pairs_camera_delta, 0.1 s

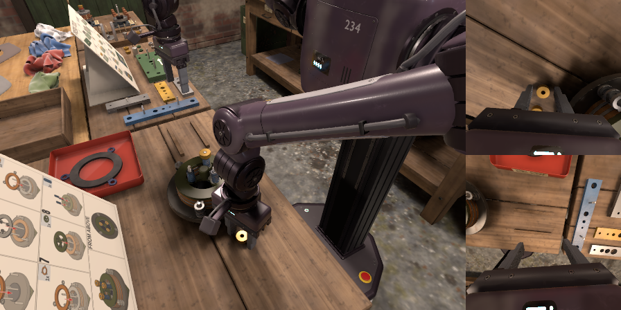R -159 -207 792, 5 75 66, -60 -51 62, 80. L 19 172 590, 4 74 67, -76 -41 51, 43. Base. Camera 537, -5 -75 -66

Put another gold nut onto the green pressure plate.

R: position x=+0 y=+0 z=+0 | L: position x=+0 y=+0 z=+0 rotation rx=+0.0 ry=+0.2 rz=+0.0 grip=-40
